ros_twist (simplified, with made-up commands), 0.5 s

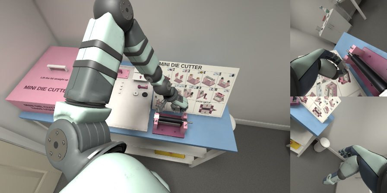R 389 -412 240, 2 -1 -100, 94 34 1, 81, tips 13 -10 103, 18 89 104, 4 90 105, -10 90 102. L 454 157 157, 10 8 -99, -56 83 1, 21, tips 13 -23 104, 17 -56 105, 4 -56 105, -11 -50 102. Base. Head 43 55. Camera 106 49 743, 41 39 -82, 69 -73 0

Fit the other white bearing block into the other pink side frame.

right_twist: {linear: {x: 0.000, y: -0.001, z: 0.000}, angular: {x: 0.00, y: 0.00, z: 0.00}}
right_gripper: {position: 0.081}
right_thumb: {thumb_x: 0.000, thumb_y: 0.000, thumb_z: 0.000}
right_index: {index_x: 0.000, index_y: 0.000, index_z: 0.000}
right_middle: {middle_x: 0.000, middle_y: 0.000, middle_z: 0.000}
right_ring: {ring_x: 0.000, ring_y: 0.000, ring_z: 0.000}
left_twist: {linear: {x: 0.018, y: -0.102, z: -0.033}, angular: {x: 0.03, y: -0.03, z: 0.00}}
left_gripper: {position: 0.006}
left_thumb: {thumb_x: 0.000, thumb_y: 0.000, thumb_z: 0.000}
left_index: {index_x: 0.000, index_y: 0.000, index_z: 0.000}
left_middle: {middle_x: 0.000, middle_y: 0.000, middle_z: 0.000}
left_ring: {ring_x: 0.000, ring_y: 0.000, ring_z: 0.000}
cmd_vel: {linear: {x: 0.000, y: 0.000}, angular: {z: 0.000}}
head: {pan: 0.00, tilt: 0.00}
